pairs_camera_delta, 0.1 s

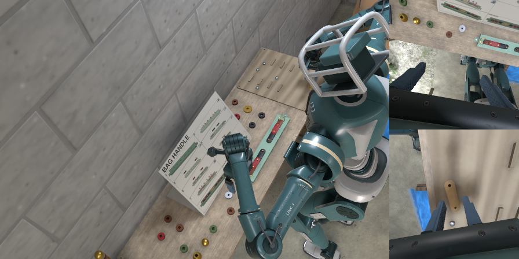R 546 -247 1823, 18 56 81, -92 -19 33, 34. L 158 160 1333, 19 55 81, 53 -75 39, 110. Base. Camera 1493, -19 -55 -81

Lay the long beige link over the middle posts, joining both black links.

R: position x=+2 y=+0 z=+4 rotation rx=+0.1 ry=+0.1 rz=-0.1 | L: position x=+0 y=+0 z=+0 | base forward=+0 left=+0 turn_left=+0.0
